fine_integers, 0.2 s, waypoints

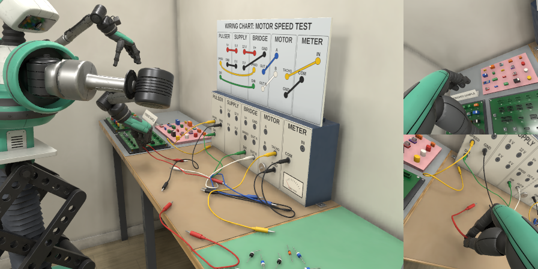R 367 -166 76, 5 8 -100, 85 -52 0, 0, tips 14 43 125, 16 52 126, 6 45 63, -10 43 56, -22 42 51. L 512 113 353, 0 0 -100, -100 0 0, 96, tips 15 12 123, 21 -106 124, 4 -106 125, -13 -107 122, -28 -104 102. Base. Camera -320 -1164 510, 67 67 -31, 70 -71 -1
36713,-16589,7601,-26994,-15140,-1283,0,1375,4326,12512,1648,5194,12576,645,4473,6302,-1032,4279,5590,-2168,4164,5102,51188,11277,35320,22206,-22210,63,9600,1510,1198,12309,2107,-10569,12422,399,-10624,12529,-1252,-10686,12156,-2814,-10440,10220,0,0,0

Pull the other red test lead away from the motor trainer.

36721,-16586,7606,-27000,-15137,-1281,0,1761,6689,11535,2100,2947,11584,646,4475,6292,-1054,4313,5566,-2092,4073,5203,51209,11217,35300,22212,-22210,6,9600,1509,1198,12309,2107,-10569,12422,399,-10624,12529,-1252,-10686,12156,-2814,-10440,10220,56,-17,12
